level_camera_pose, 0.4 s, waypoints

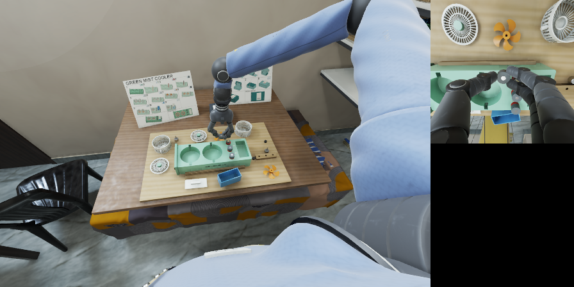R 28 654 611, 0 100 0, 100 0 6, 17, tips 0 -21 176, 15 17 177, -15 20 177. Base. Head -18 50. Camera 1593, 0 77 64, 100 0 0
R507664403500600500600500506017t500500500i500500500m500500500 B500500500 E500500

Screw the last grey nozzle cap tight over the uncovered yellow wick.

R516663399500600500599500512002t500510497i500493498m500493498 E499500
